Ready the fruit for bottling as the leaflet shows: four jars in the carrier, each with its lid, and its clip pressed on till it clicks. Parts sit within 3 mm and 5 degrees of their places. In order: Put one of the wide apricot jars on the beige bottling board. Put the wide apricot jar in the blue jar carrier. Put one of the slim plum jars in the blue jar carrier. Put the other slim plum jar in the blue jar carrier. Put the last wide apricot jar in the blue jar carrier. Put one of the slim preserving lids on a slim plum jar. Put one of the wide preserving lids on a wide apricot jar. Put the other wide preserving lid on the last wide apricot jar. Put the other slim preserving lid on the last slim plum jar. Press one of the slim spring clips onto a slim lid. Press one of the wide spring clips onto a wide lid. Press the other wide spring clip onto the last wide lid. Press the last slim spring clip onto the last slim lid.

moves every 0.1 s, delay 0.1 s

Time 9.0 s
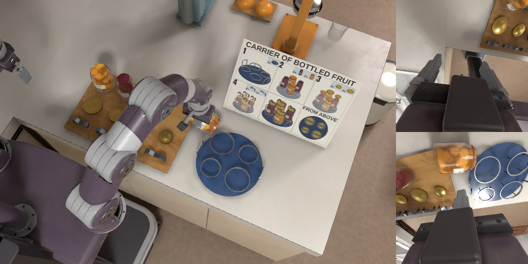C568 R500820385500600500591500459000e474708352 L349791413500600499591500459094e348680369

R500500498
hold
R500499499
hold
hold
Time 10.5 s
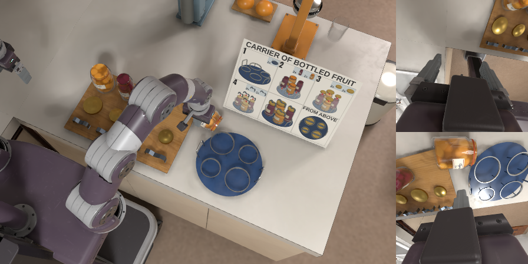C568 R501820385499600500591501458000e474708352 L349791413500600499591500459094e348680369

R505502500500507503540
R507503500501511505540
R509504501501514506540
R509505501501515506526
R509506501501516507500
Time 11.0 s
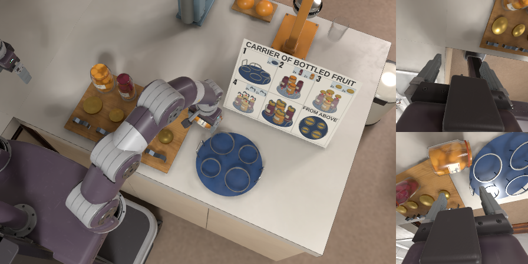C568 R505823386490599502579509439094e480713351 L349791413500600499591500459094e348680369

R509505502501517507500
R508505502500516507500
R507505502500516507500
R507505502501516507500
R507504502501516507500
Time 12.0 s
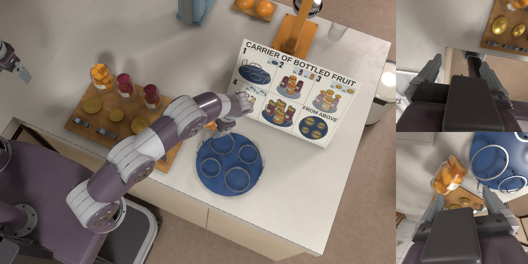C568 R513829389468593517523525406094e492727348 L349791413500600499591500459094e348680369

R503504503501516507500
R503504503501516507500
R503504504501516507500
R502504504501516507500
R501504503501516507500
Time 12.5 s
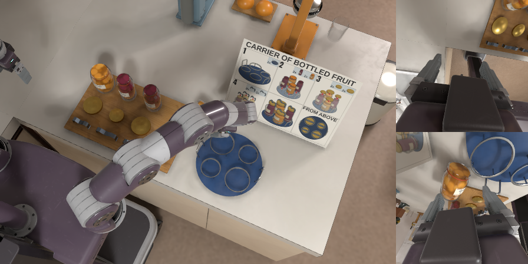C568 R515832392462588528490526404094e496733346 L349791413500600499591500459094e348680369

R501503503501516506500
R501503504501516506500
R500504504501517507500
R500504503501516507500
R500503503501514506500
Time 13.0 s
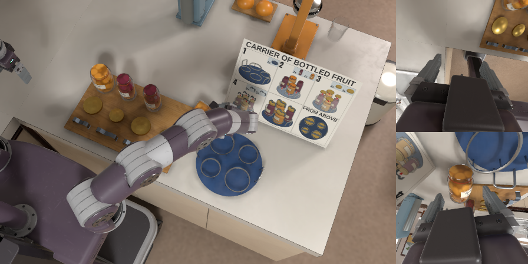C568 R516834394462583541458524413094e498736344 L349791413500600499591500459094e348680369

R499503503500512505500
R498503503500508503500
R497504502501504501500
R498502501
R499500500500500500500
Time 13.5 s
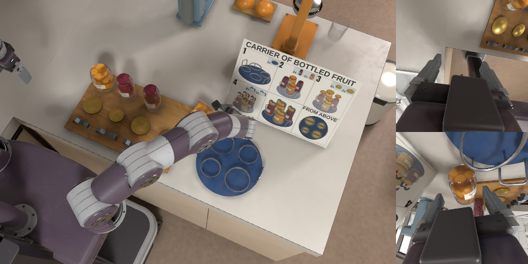C568 R515837396463580547445522419094e499738344 L349791413500600499591500459094e348680369

hold
hold
R496503500
R493508502500501500500
R490515506500502500500
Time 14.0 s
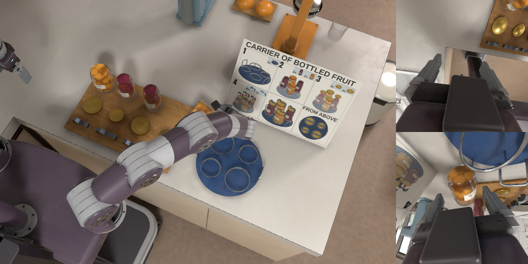C568 R514839396463580547445521419094e498739344 L349791413500600499591500459094e348680369

R489520510500502500500
R490519511
R491516510
R494512507
R496508504
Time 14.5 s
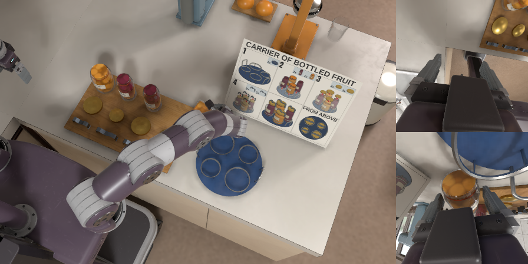C568 R509849402464580547443521420094e496748349 L349791413500600499591500459094e348680369

R497503502
hold
hold
R499499499500500500460
R499499499500500500460
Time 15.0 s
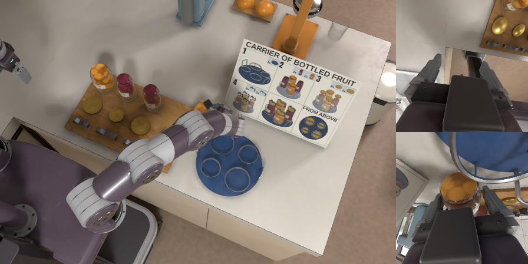C568 R509850403464580547443521420085e496749349 L349791413500600499591500459094e348680369

R499499499501500500460
R499499499501500500490
R499499499500500500490
R499499499500500500490
hold
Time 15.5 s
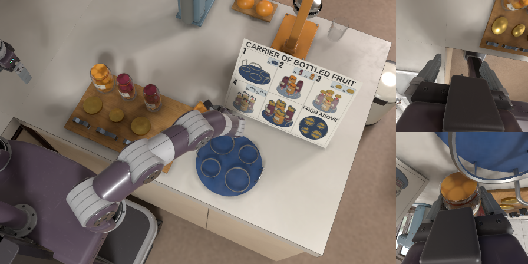C568 R509850403464580548443522420080e496748349 L349791413500600499591500459094e348680369

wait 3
R499495499
R500490499
R501483500500499498500
R500479499499497495500
R500479498498494491500
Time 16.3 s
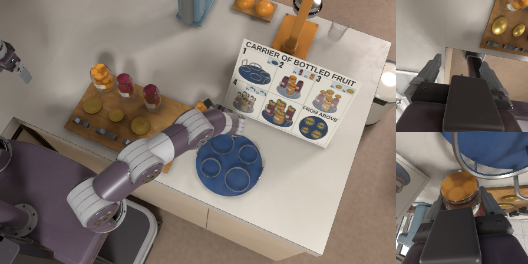C568 R509846402466582546445522420080e495742349 L349791413499600499591500459094e348680369

R500483498498492488500
R500486498497490486500
R500487498496490486500
R499487498496490487500
R498488498496489488500
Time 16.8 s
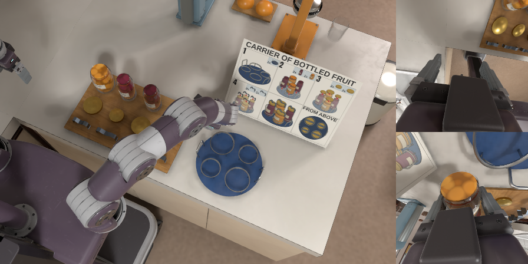C568 R510839402480591537465529411080e489730352 L349791413499600499591500459094e348680369

R497488499496489488500
R496489499495489488500
R494490498494488488500
R494490499494488488500
R493490499495488489500
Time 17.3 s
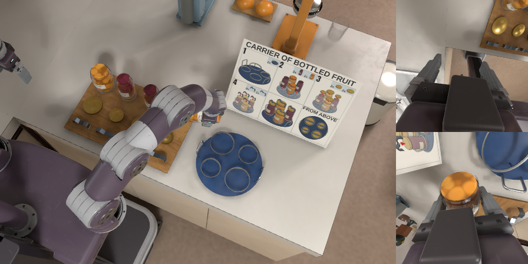C568 R508835401496597525492524403080e481722356 L349791413499600499591500459094e348680369

R493491500495487490500
R492492501496486490500
R491492501498486490500
R490493501500486491500
R490494502502486491500
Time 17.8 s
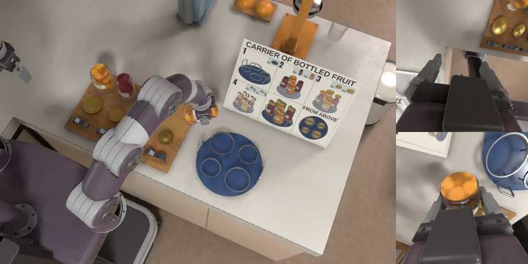C568 R504832402510598519521517404080e474717359 L349791413499600499591500459094e348680369

R489494503505488491500
R487493504509490491500
R487492504511492490500
R486492504512494490500e488499496 Le500499501
R485493505512494491500e489502497
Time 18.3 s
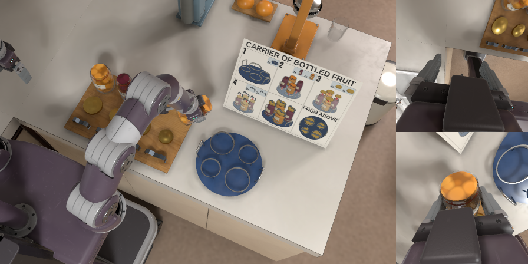C568 R498829404523590537543524413080e468714358 L349791413499600499591500459094e348680369

R486493505512493491500e492504500
R487493504511491490500e493505501 Le500500500
R488494503509490489500
R488497502507489489500
R489499502506489489500
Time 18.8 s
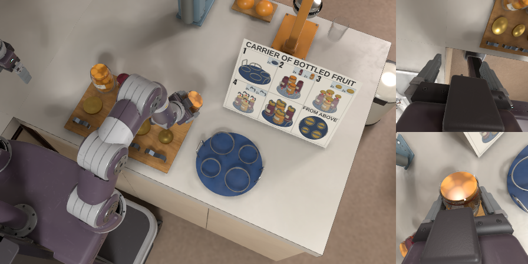C568 R491827407532575558562530427080e464718358 L349791413500600499591500459094e348680369

R490501502505490488500
R491502502505490487500
R493504502506490487500
R495505501506491486500
R497505501505492486500
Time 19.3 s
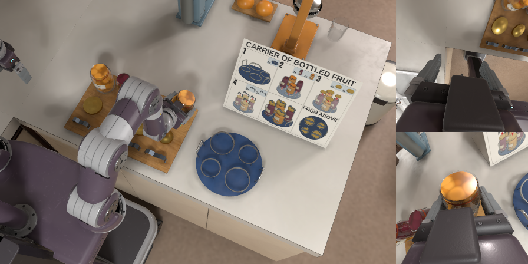C568 R486830409535559572581520444080e463728362 L349791413500600499591500459094e348680369

R497505500505492486500
R498504499505494487500
R499503499504495488500
R500501499503497491500
R500500498502498495500
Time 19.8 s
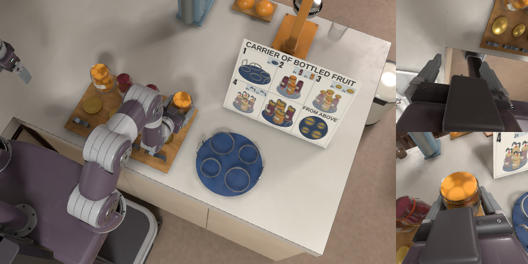C568 R485833410539543581590503456080e463740363 L349791413500600499591500459094e348680369

hold
hold
R499497499
hold
R500498499
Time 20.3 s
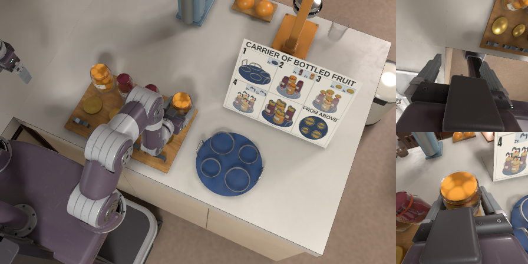C568 R485833410539542582590501457080e463740363 L349791413500600499591500459094e348680369

R500502499
R499506499
R499509498
R499509498
R499507498
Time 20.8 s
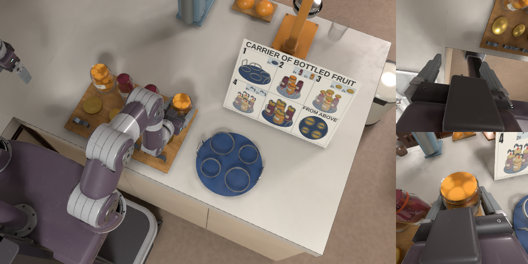C568 R486837410539542582590501457080e464745364 L349791413500600499591500459094e348680369

R500505499500500499514
hold
hold
R500501498500500501500
R499500498
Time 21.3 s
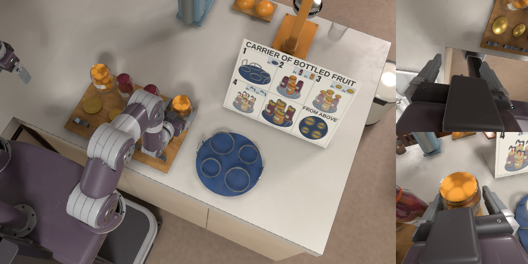C568 R486839410539541582590500457094e464747364 L348791413500600499591500459094e348680369

R499494498498500501500
R499488498496500502500
R499479497492500504500
R499471497488500506500
R499469497486500506500
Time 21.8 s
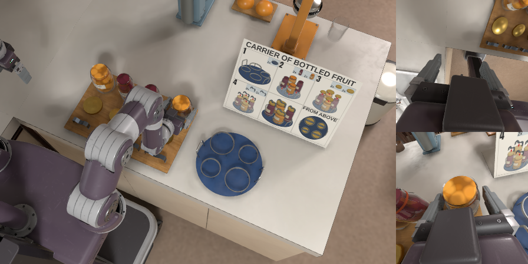C568 R485833409537550578590500457094e463732362 L349791413500600499591500459094e348680369

R499471498485499505500
R500478500484496503500
R501486503484493500500
R502492503484491498500
R501495501485490498500
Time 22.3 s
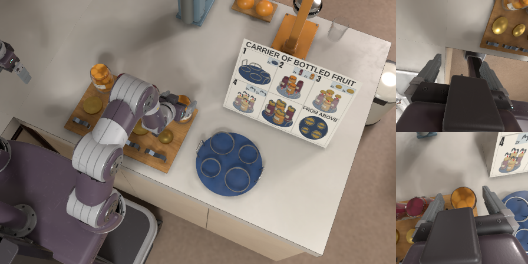C568 R485821409530572563593492465094e460712357 L348791413500600499591500459094e348680369

R500497500486490498500
R500499499486490499500
R499500498485491500500
R499500497485492501500
R499500497485494504500
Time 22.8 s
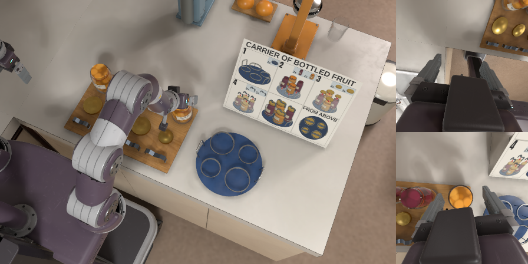C568 R485821409522587545598483486094e460708357 L349791413500600499591500459094e348680369

R499500497485496506500
R499500497484497507500
R499500496484497507500
R499499496485495506500
R498499496487491505500
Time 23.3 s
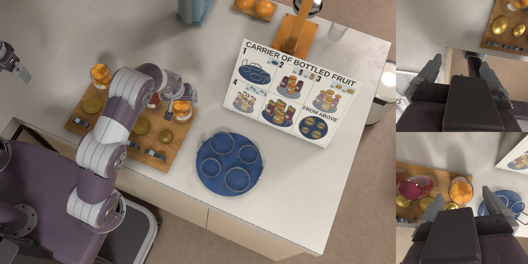C568 R485821408509598519600491498094e462710360 L349791413500600499591500459094e348680369

R498499497490488503500
R499499498492486502500
R499499498493485502500
R499499498495486502500
R500499499497489502500
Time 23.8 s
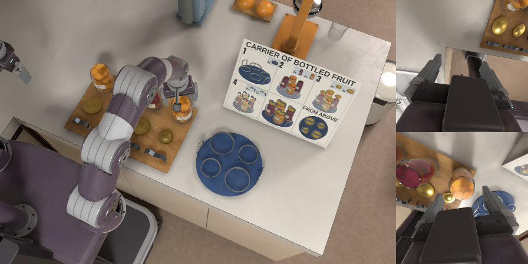C568 R484821407501600502597498524094e463713363 L349791413500600499591500459094e348680369

R500499498498493501500
R500499498499497500500
hold
hold
R500505500500501500500
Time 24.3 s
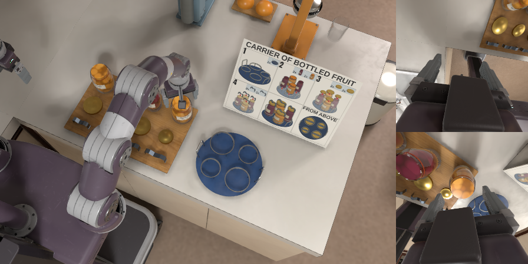C568 R484821407500600500594500533094e463714363 L349791413500600499591500459094e348680369

R500512501
R500522501500502500500
R500529501
R500531500
R500527499501500500500
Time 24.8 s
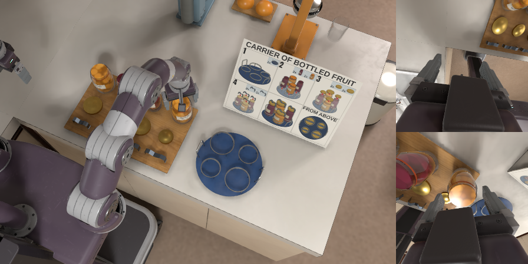C568 R484832408500600499595500531094e465724367 L349791413500600499591500459094e348680369

R500519498
R499511498
hold
R500500499
hold
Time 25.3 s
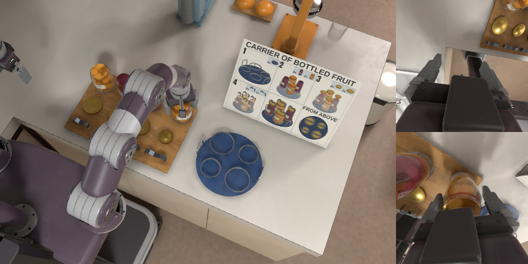C568 R484840408500600500595500531094e466728369 L349791413500600499591500459094e348680369

R500500499500500500460
R500499499500500500460
R499499499500500500460
R500499499500500500490
R500499499500500500490
R500499499500500500490
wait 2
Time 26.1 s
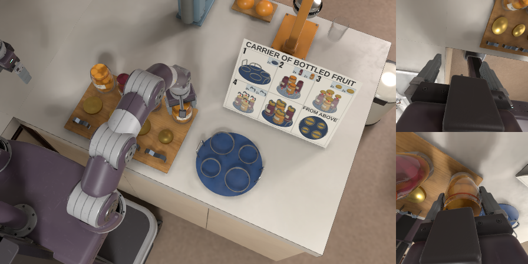C568 R484840408500600500595500531080e466729369 L349791413500600499591500459094e348680369

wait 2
R500493499
R501486498
R504474494
R508465487501501500500
R515466478501503500500
R522474470500506500500
